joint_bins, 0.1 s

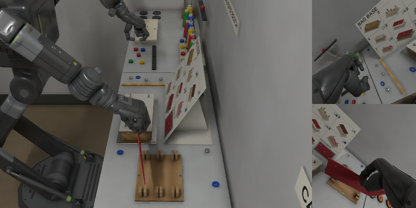R joints -18 131 -19 107 35 3 88, 459 -455 201, 14 0 -99, 98 11 14, 0, tips 15 39 124, 23 51 125, 6 52 125, -10 41 57, -22 41 52. L joints 109 50 -111 133 55 -74 90, 411 161 193, 1 0 -100, -100 0 -1, 9, tips 18 -30 106, 18 -64 108, 7 -43 74, -10 -41 66, -21 -39 60. Torso joints 314. Base. Camera 554 -1246 862, -4 81 -58, 100 3 -2

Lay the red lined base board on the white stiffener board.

152 105 118 139 112 111 123 0 128 128 128 128 128 128 128 128 128 128 128 128 128 128 128 128 128 128 127 129 128 127 23 128 128 128 128 128 128 128 128 128 128 128 128 128 128 128 128 128 128 128
